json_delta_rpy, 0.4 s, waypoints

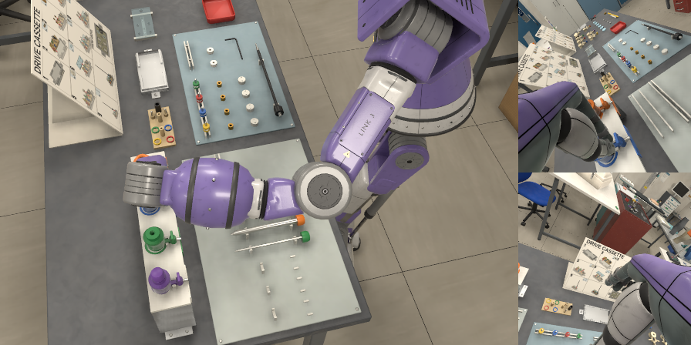R 355 3 480, 0 0 -100, 100 0 0, 96, tips 15 -12 123, 21 106 124, 4 106 125, -13 107 122. L 452 363 192, 0 0 -100, -34 94 0, 0, tips 14 -39 125, 17 -51 126, 6 -44 69, -10 -41 60. Base. Camera 191 944 1141, 6 -57 -82, -99 -11 0

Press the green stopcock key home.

{"right": {"position": {"x": 0.6, "y": 0.1, "z": -0.8}, "rotation": {"roll": 0.0, "pitch": 0.0, "yaw": -0.1}}, "left": {"position": {"x": -23.4, "y": 64.7, "z": -9.7}, "rotation": {"roll": 0.4, "pitch": -0.5, "yaw": 0.0}, "thumb": {"thumb_x": 1.2, "thumb_y": -6.6, "thumb_z": -2.1}, "index": {"index_x": 0.7, "index_y": 5.2, "index_z": -1.5}, "middle": {"middle_x": 0.0, "middle_y": 0.2, "middle_z": 0.2}, "ring": {"ring_x": 0.0, "ring_y": 0.4, "ring_z": 1.9}}, "base": {"forward": 0.1, "left": 0.0, "turn_left": 0.0}}
